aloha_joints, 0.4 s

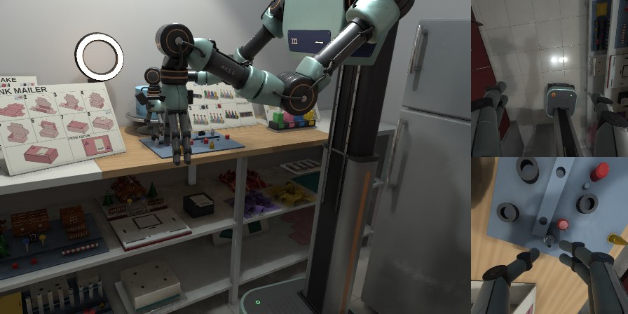R joints 23 33 61 31 -89 -139, 501 -501 70, -2 4 -100, -56 83 4, 30, tips 0 -24 145, 12 23 147, -12 23 146. L joints 38 -6 78 -5 -116 91, 590 196 220, 0 0 -100, 0 -100 0, 126, tips 0 75 145, 12 -74 147, -12 -74 147. Torso joints 891. Base. Camera 769 951 466, -38 -87 -32, -92 39 6
[0.658, -0.099, 1.359, -0.087, -2.016, 1.595, 1.00, 0.000, 0.075, 0.145, 0.012, -0.074, 0.147, -0.012, -0.074, 0.147, 0.404, 0.569, 1.058, 0.547, -1.559, -2.431, 0.24, 0.000, -0.024, 0.145, 0.012, 0.023, 0.147, -0.012, 0.023, 0.146, 0.891, 0.000, 0.000, 0.000]

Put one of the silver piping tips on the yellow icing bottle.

[0.658, -0.099, 1.358, -0.087, -2.016, 1.595, 1.00, 0.000, 0.075, 0.145, 0.012, -0.074, 0.147, -0.012, -0.074, 0.147, 0.405, 0.565, 1.049, 0.540, -1.551, -2.494, 0.24, 0.000, -0.024, 0.145, 0.012, 0.023, 0.147, -0.012, 0.023, 0.146, 0.891, 0.000, 0.000, 0.001]
